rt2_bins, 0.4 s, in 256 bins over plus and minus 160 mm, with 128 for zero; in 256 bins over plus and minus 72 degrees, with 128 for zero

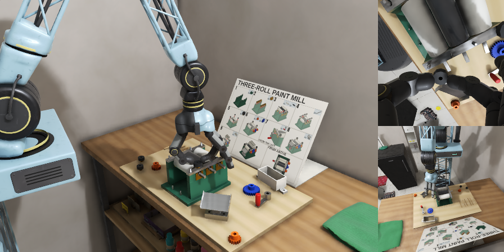R 522 -76 157, 1 -1 -100, 94 -34 1, 17, tips 0 -22 158, 30 95 176, 0 19 160, -30 95 176. Base. Camera 84 -971 720, 39 83 -41, 89 -45 -6

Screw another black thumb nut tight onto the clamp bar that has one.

0 115 137 129 128 128 136 250 128 128 128 128 128 128 128 128 128 128 128 128 128 128 128
